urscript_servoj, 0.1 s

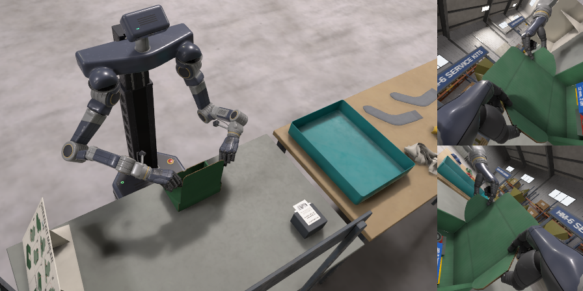R joints 62 49 -76 101 80 -42 -42, 546 -115 195, 46 32 -83, 44 73 53, 21, tips 14 21 124, 15 72 126, 6 43 74, -10 40 67, -22 39 59. L joints 34 27 -26 99 64 -73 -55, 548 134 196, 45 -32 -83, -43 74 -52, 23, tips 14 -20 125, 15 -72 125, 6 -44 75, -10 -40 66, -21 -39 60. Torso joints 588. Base. Camera 1281 -515 1528, -49 40 -77, 54 84 9
servoj([1.0848, 0.8606, -1.3348, 1.7592, 1.3936, -0.7398, -0.7305]) # right
rq_move(198) # right
set_thumb([0.014, 0.021, 0.124]) # right
set_index([0.015, 0.072, 0.126]) # right
set_middle([0.006, 0.043, 0.074]) # right
set_ring([-0.010, 0.040, 0.067]) # right
set_little([-0.022, 0.039, 0.059]) # right
servoj([0.5983, 0.4725, -0.4571, 1.7305, 1.1149, -1.2678, -0.9649]) # left
rq_move(193) # left
set_thumb([0.014, -0.020, 0.125]) # left
set_index([0.015, -0.072, 0.125]) # left
set_middle([0.006, -0.044, 0.075]) # left
set_ring([-0.010, -0.040, 0.066]) # left
set_little([-0.021, -0.039, 0.060]) # left
set_torso([0.588])
set_base([0.000, 0.000, 0.0000])

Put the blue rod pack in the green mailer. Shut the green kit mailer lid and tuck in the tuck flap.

servoj([1.0859, 0.7663, -1.3629, 1.8874, 0.9445, -0.7309, -0.2525]) # right
rq_move(200) # right
set_thumb([0.017, 0.022, 0.124]) # right
set_index([0.015, 0.072, 0.125]) # right
set_little([-0.021, 0.039, 0.059]) # right
servoj([0.5574, 0.3679, -0.4665, 1.8642, 0.8835, -1.1617, -0.7052]) # left
rq_move(201) # left
set_thumb([0.017, -0.023, 0.125]) # left
set_index([0.014, -0.073, 0.126]) # left
set_ring([-0.010, -0.040, 0.067]) # left
